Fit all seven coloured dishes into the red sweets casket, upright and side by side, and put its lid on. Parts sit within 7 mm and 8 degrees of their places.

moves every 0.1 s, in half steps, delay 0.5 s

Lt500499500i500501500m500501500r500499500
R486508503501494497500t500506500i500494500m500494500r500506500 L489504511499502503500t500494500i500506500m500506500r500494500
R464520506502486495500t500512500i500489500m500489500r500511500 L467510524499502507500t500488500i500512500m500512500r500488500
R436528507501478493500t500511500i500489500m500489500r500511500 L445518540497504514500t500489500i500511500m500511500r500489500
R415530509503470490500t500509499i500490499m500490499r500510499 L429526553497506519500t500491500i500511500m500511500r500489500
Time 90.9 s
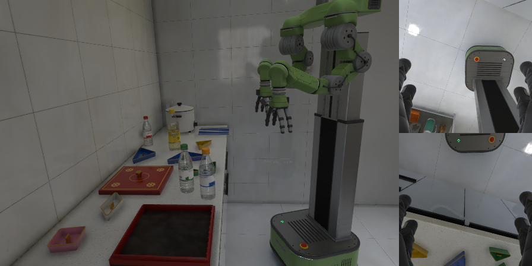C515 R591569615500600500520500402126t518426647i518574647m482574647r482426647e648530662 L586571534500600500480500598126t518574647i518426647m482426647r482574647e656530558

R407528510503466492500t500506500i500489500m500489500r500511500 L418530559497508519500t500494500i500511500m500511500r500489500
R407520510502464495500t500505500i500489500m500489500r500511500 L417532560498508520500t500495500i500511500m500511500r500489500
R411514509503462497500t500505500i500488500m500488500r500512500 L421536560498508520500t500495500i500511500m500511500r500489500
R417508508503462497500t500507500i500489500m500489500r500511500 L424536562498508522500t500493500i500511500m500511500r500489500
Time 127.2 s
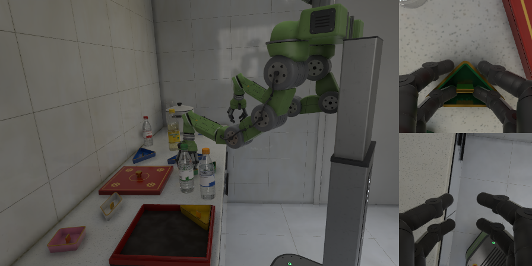C515 R551579623499591542600500503028t518478646i518522646m482522646r482478646e612552557 L475621545487597478413500549027t518522646i518478647m482482646r482517646e536571503

L414496432500484500500
L423498423501484502500
L435498416501486502500
L451498408501488502500
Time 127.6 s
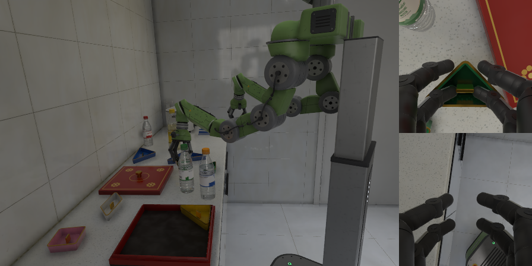C515 R552578623498591542600500503028t518478646i518522646m482522646r482478646e612552557 L466608540488597477410500544027t518522646i518478647m482482646r482517646e531564504

L466496397499488503500
L486498393499490503500
L502496393501494502500
L517498394500494500500
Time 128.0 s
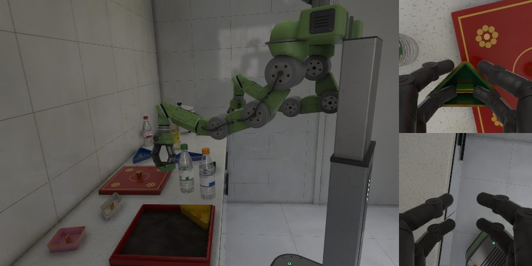C515 R551579623499591542600500503028t518478646i518522646m482522646r482478646e612552557 L448607525492597476406501534027t518522646i518478647m482482646r482517646e519559501

L526496394498494501500e523536452
L528498395498494501500
L531498396497494499500
L531496396499490498500
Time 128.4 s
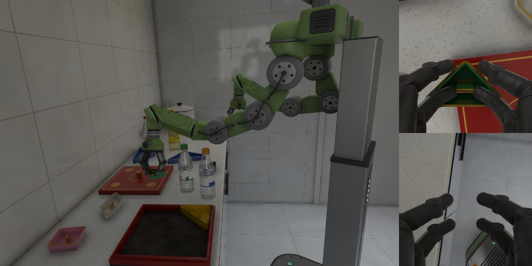C515 R551579623499591542600500503028t518478646i518522646m482522646r482478646e612552557 L441607503494597475403500526027t518522646i518478647m482482646r482517646e515560491

L530496399499490498500
L525498414498490501500
L522498433498490501500
L515498453
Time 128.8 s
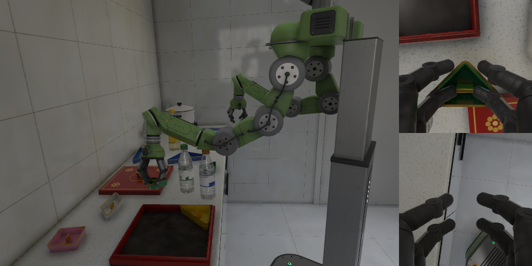C515 R551579623499591542600500503028t518478646i518522646m482522646r482478646e612553557 L446607480494597475402499522027t518522646i518478647m482482646r482517646e521568480

L511498469499496498500
L505498487
L503498497
hold
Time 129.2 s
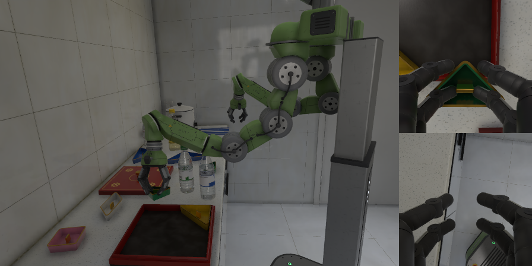C515 R551578623499591542600500503028t518478646i518522646m482522646r482478646e611553557 L451607460496597475401499515027t518522646i518478647m482482646r482517646e526571471

hold
hold
hold
hold
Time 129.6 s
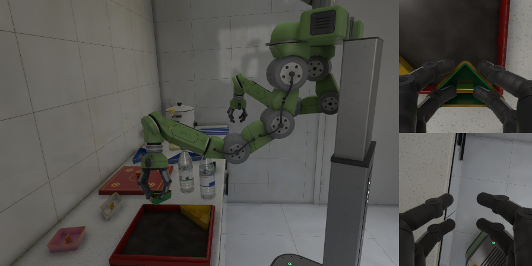C515 R551579623499591542600500503028t518478646i518522646m482522646r482478646e611553558 L453607455497597475401500512027t518522646i518478647m482482646r482517646e527572468

hold
L505522502
L505544502501500502500
L504548500
L504540498
L504534500
L503526501
L503518501
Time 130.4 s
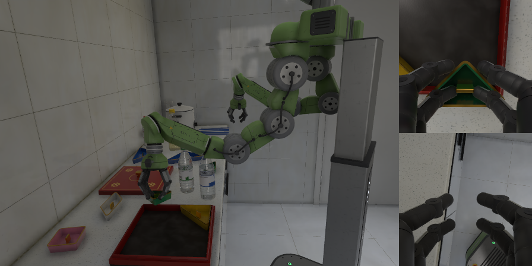C515 R551578623499591542600500503028t518478646i518522646m482522646r482478646e611553557 L453609455497597474401500512027t518522646i518478647m482482646r482517646e528573468

L503512501
hold
hold
hold
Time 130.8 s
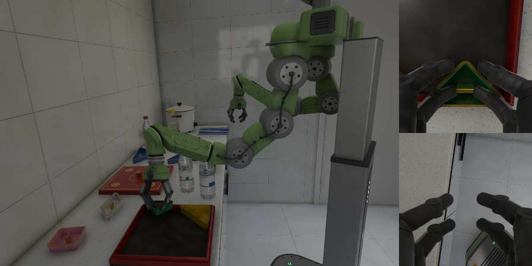C515 R551578623499591542600500503028t518478646i518522646m482522646r482478646e611553557 L453619455497597475401500512027t518522646i518478647m482482646r482517646e530577468

L502498499m500494500r500503500
Lm500491500r500504500
Lm500490499r500505500
Lm500496500r500503500
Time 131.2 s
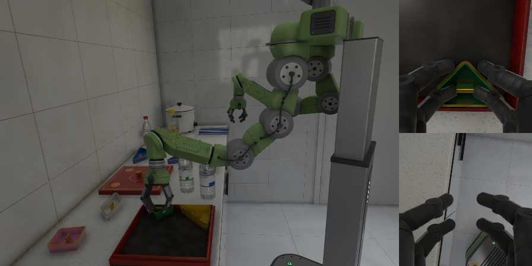C515 R551579623499591542600500503028t518478646i518522646m482522646r482478646e611553557 L453622455497597475401500512027t518522646i518478647m482482646r482517646e531578468

Lm500502501r500499500
Lm500507502r500497501
Lm500509501r500497500
Lm500504500r500499500
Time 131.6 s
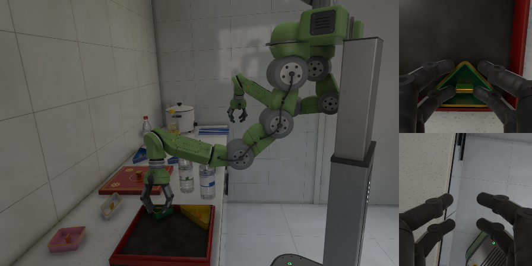C515 R551579623499591542600500503028t518478646i518522646m482522646r482478646e611553557 L453622455497597475401500512027t518522646i518478647m482478646r482519646e531578468

Lm500500499
Lm500498499
Lm500497499
Lm500499500
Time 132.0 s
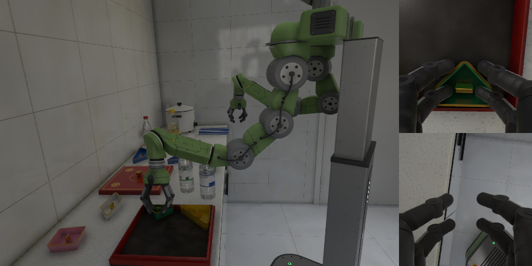C515 R551579623499591542600500503028t518478646i518522646m482522646r482478646e611553557 L453622455497597475401500512027t518522646i518478647m482477646r482520646e531578468

L503494501
L503470501500498500500
L502446504500494500500
L490438523500480500500
L479442548500468500500
L467458568500462500500
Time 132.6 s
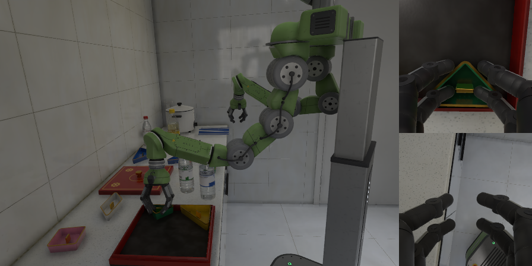C515 R551579623499591542600500503028t518478646i518522646m482522646r482478646e611553557 L453622455497597475401500512027t518522646i518478647m482478646r482519646e531578468

L462476581500460500500
L463484589500460500500
L466484592500460500500
L475482592501462502500
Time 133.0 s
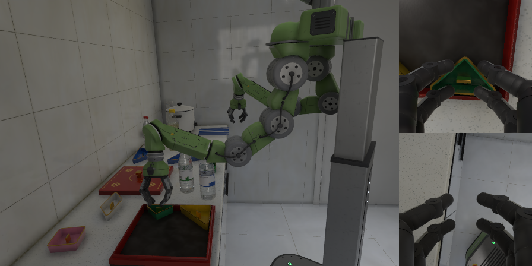C515 R551578623499591542600500503028t518478646i518522646m482522646r482478646e611553557 L452613457498597475400499506027t518522646i518478647m482478646r482519646e528574469

L482482594501462502500
L490482593501462502500r500500501
L499482591503460501500
L505486586503460501500
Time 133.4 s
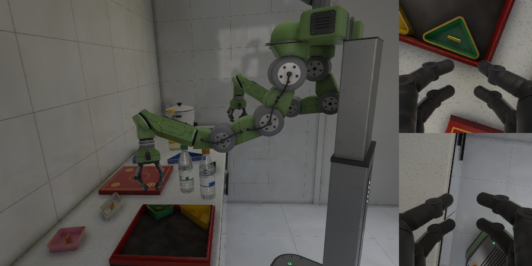C515 R551579623499591542600500503028t518478646i518522646m482522646r482478646e611553557 L445607474506597475403500477027t518522646i518478647m482478646r482519646e516562476

R504500498 L511486584503462503500
L517488577503462503500
L520490570503462501500
L523492566501462502500
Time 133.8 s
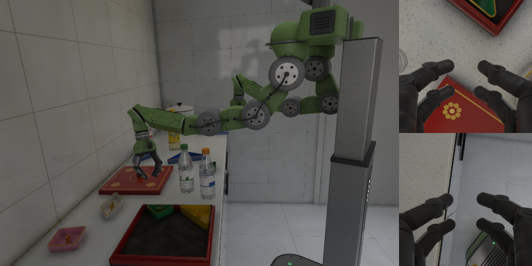C515 R551578623499591542600500503028t518478646i518522646m482522646r482478646e612553557 L440604494513596477414499450027t518522646i518478647m482478646r482519646e506548486

L524494564501462502500
L525494561503460501500
L525496557503460501500
L528498551501462502500
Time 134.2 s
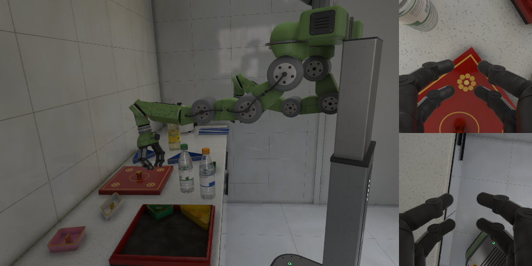C515 R551579623499591542600500503028t518478646i518522646m482522646r482478646e612553557 L442602513518597482432499427027t518522646i518478647m482478646r482519647e503539494

L528496551501462502500
L529498549503462501500
L528500547503462501500
L527502545501462502500
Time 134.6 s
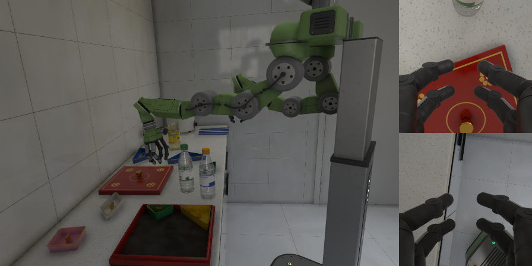C515 R551579623499591542600500503028t518478646i518522646m482522646r482478646e612553557 L447600527521597489456499410027t518522646i518478647m482478646r482519647e503533500

L526500541500464500500
L517500525502476499500
hold
hold
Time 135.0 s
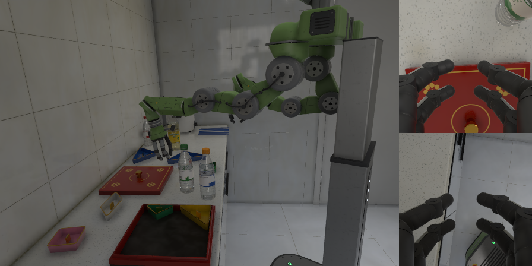C515 R551579623499591542600500503028t518478646i518522646m482522646r482478646e612553557 L453600539522597496484499401027t518522646i518478647m482478646r482519647e506531503

hold
hold
hold
L503498497
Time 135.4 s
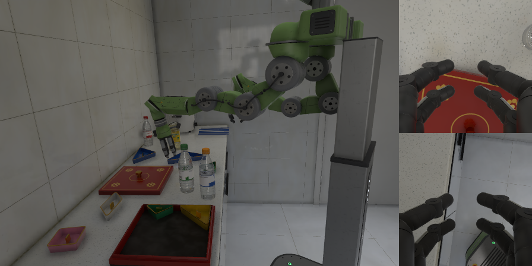C515 R551579623499591542600500503028t518478646i518522646m482522646r482478646e612553557 L457601547522597501509499400027t518522646i518478647m482478646r482519647e509530505

hold
hold
hold
L513498516500484500500e505510507
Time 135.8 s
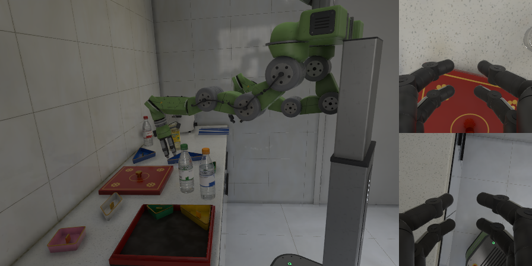C515 R551579623499591542600500503028t518478646i518522646m482522646r482478646e612553557 L457601547522597502509500400027t518522646i518478647m482478646r482519647e509530505

Re496500502 L523500534500468500500e513524510
L526502541500462500500
L523502540500462500500
L523502540500460500500
L525504540501460497500
L522504538502462499500
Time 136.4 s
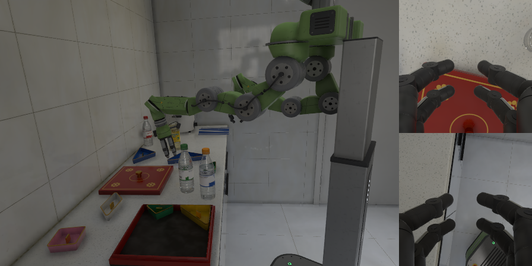C515 R551579623499591542600500503028t518478646i518522646m482522646r482478646e612553557 L458601548522597503513500401027t518522646i518478647m482478646r482519647e509531505

L520504539502462499500
L520504537502462499500
L518502538502462499500
L517504541504460498500
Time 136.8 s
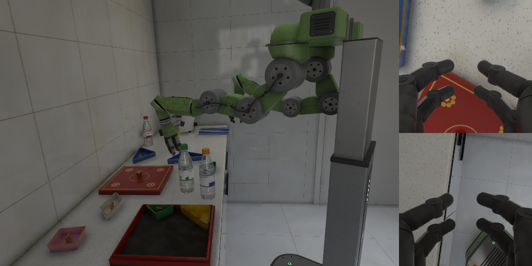C515 R551579623499591542600500503028t518478646i518522646m482522646r482478646e612553557 L463602558521597509541499409027t518522646i518478647m482478646r482519647e513534507

L516504539504460498500
L516504539504462498500
L512504540506462498500
L511504543506462498500
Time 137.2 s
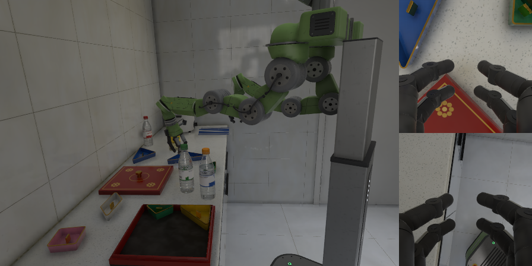C515 R551579623499591542600500503028t518478646i518522646m482522646r482478646e612553557 L467603566518597515566499425027t518522646i518478647m482478646r482519647e516534509

L511504543506462500500
L510504546508462499500
L509504548510462498500
L503502550513464499500
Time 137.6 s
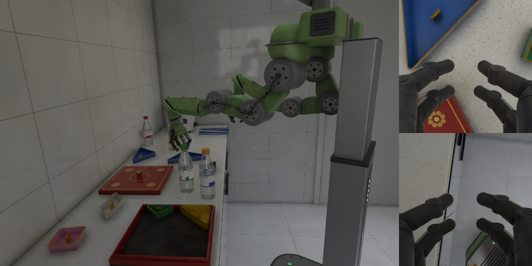C515 R551579623499591542600500503028t518478646i518522646m482522646r482478646e612553557 L470604575514597522585500447027t518522646i518478647m482478646r482519647e519535511

L502500551513464501500
L500500552516464502500
L500500552518466501500
L499500546518472501500
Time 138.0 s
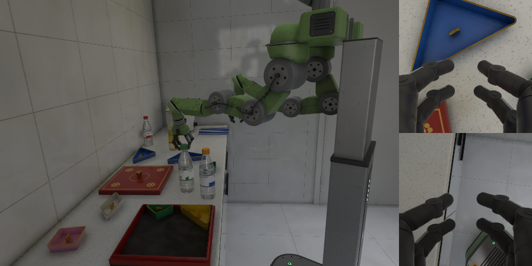C515 R551579623499591542600500503028t518478646i518522646m482522646r482478646e612553557 L472605586508595529596500474027t518522646i518478647m482478646r482519647e522536514

L500498537514478503500
L499500524510486504500
L500498515508490503500
hold
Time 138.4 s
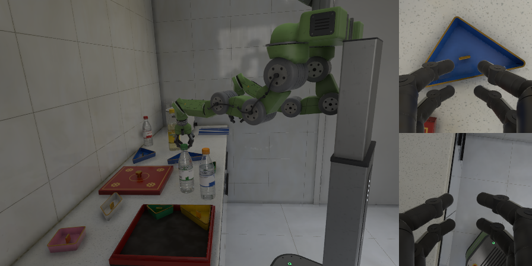C515 R551579623499591542600500503028t518478646i518522646m482522646r482478646e612553557 L472606597500592539600500501027t518522646i518478647m482478646r482519647e524537517

hold
hold
Re496498502 L502522499r500502499e497522503
Re498496501 L501548502e497542503
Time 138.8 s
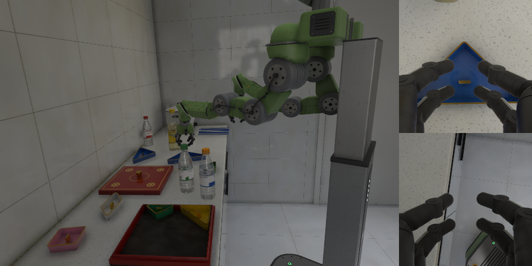C515 R551579623499591542600500503028t518478646i518522646m482522646r482478646e612553557 L472606606492588547598500518027t518522646i518478647m482478646r482519647e527540518

Re498496501 L503560501502500499500r500502500e495544504
L500552500503500501500
L501548497
L501538497
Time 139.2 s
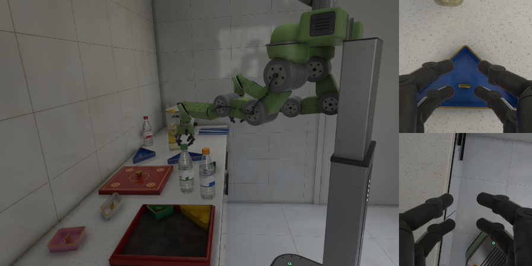C515 R551579623499591542600500503028t518478646i518522646m482522646r482478646e612553557 L471606607490587548598500520027t518522646i518478647m482478646r482519647e527540518

L503528497
L503516497
L503506497
hold
